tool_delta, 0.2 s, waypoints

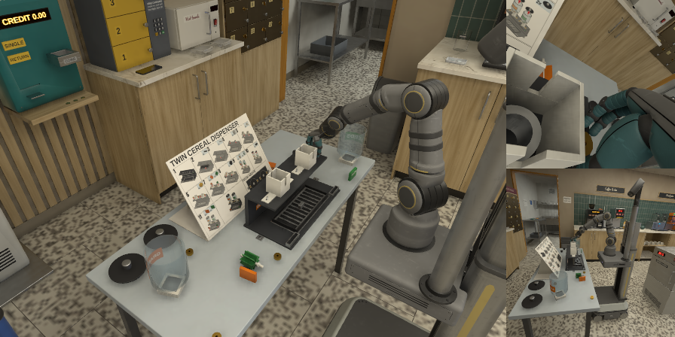R 225 730 1151, 0 100 0, -40 0 92, 35, tips 14 15 104, 20 63 105, 6 63 105. Base. Camera 887, -1 57 82, 100 1 0

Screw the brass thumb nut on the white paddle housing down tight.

R500499500501500477501t500500500i500500500m500500500 B500500500
